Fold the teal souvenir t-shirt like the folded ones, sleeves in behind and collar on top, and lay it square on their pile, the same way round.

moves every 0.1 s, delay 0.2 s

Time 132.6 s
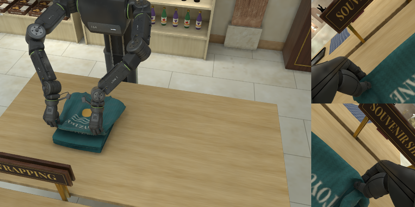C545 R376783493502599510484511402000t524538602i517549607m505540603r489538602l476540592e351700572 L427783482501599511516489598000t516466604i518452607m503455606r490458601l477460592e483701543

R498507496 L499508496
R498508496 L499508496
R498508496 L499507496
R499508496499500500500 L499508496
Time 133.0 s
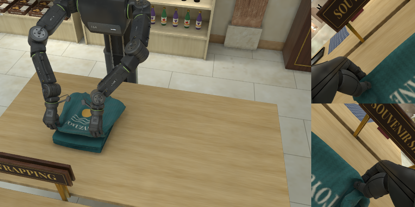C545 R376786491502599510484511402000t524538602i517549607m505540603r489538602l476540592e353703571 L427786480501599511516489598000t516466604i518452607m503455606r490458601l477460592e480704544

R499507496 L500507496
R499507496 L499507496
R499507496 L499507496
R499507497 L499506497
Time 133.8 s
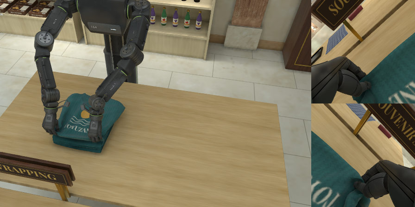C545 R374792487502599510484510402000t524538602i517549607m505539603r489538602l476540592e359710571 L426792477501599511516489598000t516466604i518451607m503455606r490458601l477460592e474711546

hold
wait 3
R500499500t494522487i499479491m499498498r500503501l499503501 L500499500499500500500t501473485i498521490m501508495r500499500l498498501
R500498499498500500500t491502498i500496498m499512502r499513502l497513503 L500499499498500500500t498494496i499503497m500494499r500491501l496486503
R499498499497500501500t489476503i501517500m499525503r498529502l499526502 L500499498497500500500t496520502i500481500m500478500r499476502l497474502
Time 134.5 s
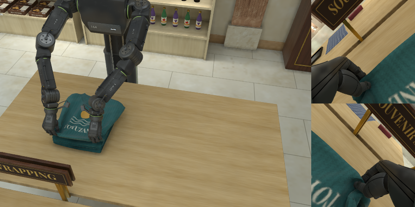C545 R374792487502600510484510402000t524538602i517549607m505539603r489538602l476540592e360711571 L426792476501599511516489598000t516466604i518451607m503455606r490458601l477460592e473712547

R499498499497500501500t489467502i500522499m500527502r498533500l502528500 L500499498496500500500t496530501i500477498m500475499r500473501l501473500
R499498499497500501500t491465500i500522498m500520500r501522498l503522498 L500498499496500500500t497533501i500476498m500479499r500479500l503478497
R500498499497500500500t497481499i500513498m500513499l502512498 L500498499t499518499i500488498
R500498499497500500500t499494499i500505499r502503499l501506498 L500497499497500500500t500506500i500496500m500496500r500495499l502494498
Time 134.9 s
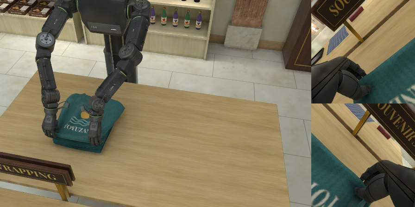C545 R374792486501600508484508402026t515522605i518561607m503560606r487563605l474562594e360711571 L425792475501600508516492598028t513478605i518438607m503437606r489438603l474438595e472712547

R500498499497500500500i500501500 L500498499497500500500l501496499
R500498499497500500500 L500498499496500500500t500499500i500501500
R500498499497500501500 L500498499
R500498499497500501500 L500498499497500501500
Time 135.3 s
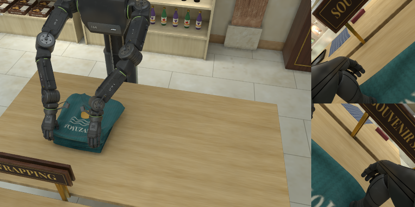C545 R374792485501600504484504401056t512505604i518574605m503573605r489573602l477573592e360711571 L425792474501600504517495599057t513496605i518426605m504426605r489427602l477428592e472712547

R500498499497500501500 L500498499497499501500
R500498499497500500500 L501498499497499501500
R500498499497500500500 L500498499496500500500
R500498499497500500500 L500498499
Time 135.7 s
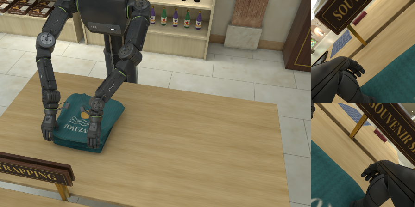C545 R373792483500600501484501401056t512505604i518573605m503573605r490573603l478572592e361711571 L425792473500600501516499599056t513495604i518427605m504426605r489426602l477425592e472712547

R500498499497500501500 L500498499497500500500
R500498499497500500500 L500498499497500500500
R500497499497500500500 L500497499496500500500
R500494498496500500500 L500494498496500501500
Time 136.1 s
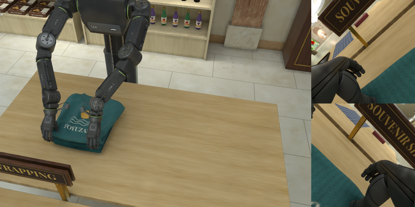C545 R373791482499600498484498401056t512505604i518573605m503573605r490573603l478572592e361712571 L424791471500600497516502599056t513495604i518427605m504426605r489426602l477425592e472712547

R499490498495500501500 L500490497495500501500
R499485497495500501500 L500485497495500501500
R499481498496500501500 L500481498
R499476500 L501476500497500500500
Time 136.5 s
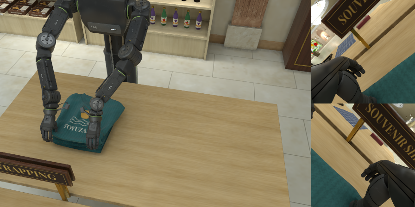C545 R373790480499600494484494402056t512505604i518573605m503573605r490573603l478572592e361711571 L424790470499600493516507598056t513495604i518427605m504426605r489426602l477425592e472712547

R499472503 L502472502499500500500
R498467508 L505468506500500500500
R498464513501500500500 L506465511502500500500
R498462520502500499500 L509462519503500500500
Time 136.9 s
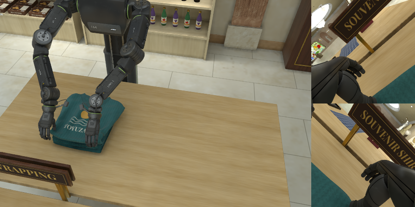C545 R372783479498600490484490402056t512505604i518573605m503573605r490573603l478572592e357706571 L424783469499599489516511598056t513495604i518427605m504426605r489426602l477425592e476707545

R498460527504500499500 L510460525503500500500
R498460535505500499500 L513459533504500500500
R498460542506500499500 L515460539505500499500
R498461547506500499500 L517461545507500499500
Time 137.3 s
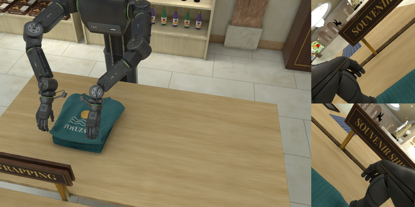C545 R372771484498600492484492402056t512505604i518573605m503573605r490573603l478572592e347696573 L427771473499600491516509598056t513495604i518427605m504426605r489426602l477425592e485696543

R498463551506500499500e469468522 L517463548507500499500e537469509
R499465554507500500500 L518465551507500499500e534468511
R499468556507500500500 L519468553507500499500
R499471557507500499500 L519471554507500499500
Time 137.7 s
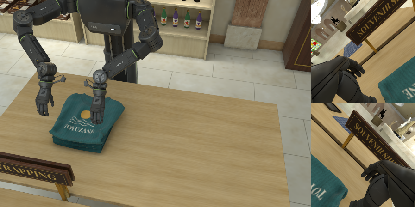C545 R372758499500600497483497401056t512505604i518573605m503573605r490573603l478572592e335685581 L433758486500600497516503599056t513495604i518427605m504426605r489426602l477425592e499685544

R500474557507499499500 L518474554507500499500
R500476556507499499500 L517476553507500499500e529482516
R501479555507500500500e481485526 L516479552506500499500e525484515
R502482553506500500500e484487524 L515482550506500499500e521483515
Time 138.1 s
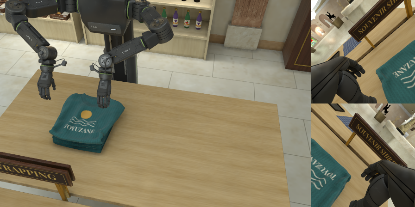C545 R372748517501600504484504401056t512505604i518573605m503573605r490573603l478572592e326677591 L440748504501600503516497599056t513495604i518427605m504426605r489426602l477425592e511677548

R502485550506500500500e486489522 L513485548506500499500e518484514
R503488545505500499500e488492519 L511488544e515487513
R503490540 L510490539504500499500e514490511
R503492533503500500500 L508492533
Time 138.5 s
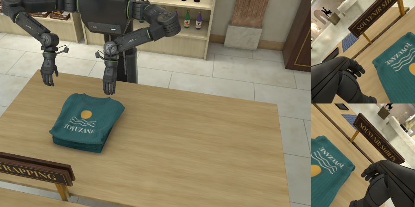C545 R374741535501600510484510402056t512505604i518573605m503573605r490573603l478572592e320672600 L445741520502600509516491598056t513495604i518427605m504426605r489426602l477425592e520671553

R502494527503500500500 L506494527
R502496520 L504496519502500500500
R502498514 L503498513
hold
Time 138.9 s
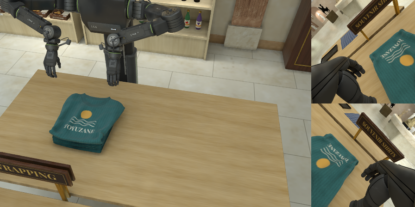C545 R375738547502599513484513402056t512505604i518573605m503573605r490573603l478572592e317671605 L449738532503599512516488598056t513495604i518427605m504426605r489426602l477425592e524669557

L501500504
hold
hold
L499503501500501500500
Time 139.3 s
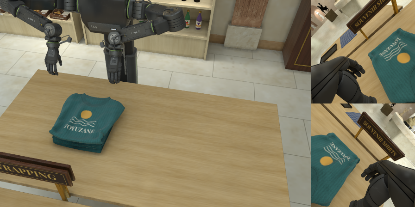C545 R376738550502599514484514402056t512505604i518573605m503573605r490573603l478572592e316671607 L450738535502599513515486598056t513495604i518427605m504426605r489426602l477425592e525669557

L498507501499501500500
L497514500498501500500
L495521499498502500500
L493529499497502501500
L492534499497503501500e488517488
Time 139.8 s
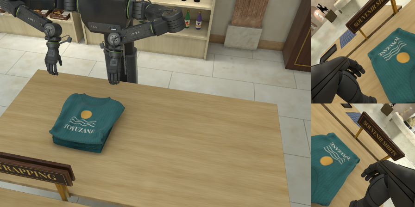C545 R376738550502599514484514402056t512505604i518573605m503573605r490573603l478572592e316671607 L449740535503599513516487598056t513495604i518427605m504426605r489426602l477425592e524670556

L492537499496503501500e486519487
L492537499496503501500
L493537499496503501500
L493538499496502501500
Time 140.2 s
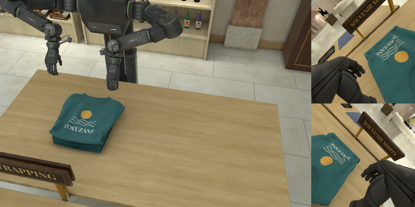C545 R376738550502599514484514402056t512505604i518573605m503573605r490573603l478572592e316671607 L446751534502600509519490598056t513495604i518427605m504426605r489426602l477425592e520675553

L493538499496502501500
L493538499496502501500e485526491
L493538499497502501500
L494538499
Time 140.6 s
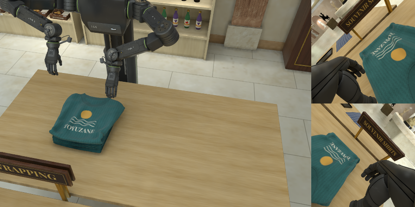C545 R375738550502599514484514402056t512505604i518573605m503573605r490573603l478572592e316671607 L444764533501600505522495597056t513495604i518427605m504426605r489426602l477425592e516684549

L494538499498501500500
L495537499498501500500
L495534500498501501500
L496530500498501501500e495530502
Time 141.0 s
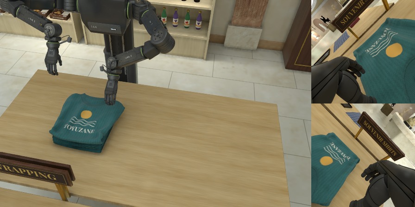C545 R375738550502599514484514402056t512505604i518573605m503573605r490573603l478572592e316671607 L441777532501600503524497597056t513495604i518427605m504426605r489426602l477425592e511693547

L497523500
L498516501
hold
L500503501499500500500
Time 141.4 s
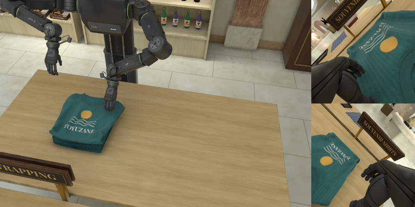C545 R375738550502599514484514402056t512505604i518573605m503573605r490573603l478572592e316671607 L439788532500600501525499597056t513495604i518427605m504426605r489426602l477425592e509702547

hold
hold
hold
hold
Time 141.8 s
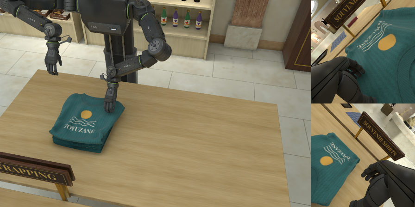C545 R375738550502599514484514402056t512505604i518573605m503573605r490573603l478572592e316671607 L439790532500600500525500597056t513495604i518427605m504426605r489426602l477425592e508704548

L501500501
hold
L500501501
L500501501
L500501501
hold
L501501501
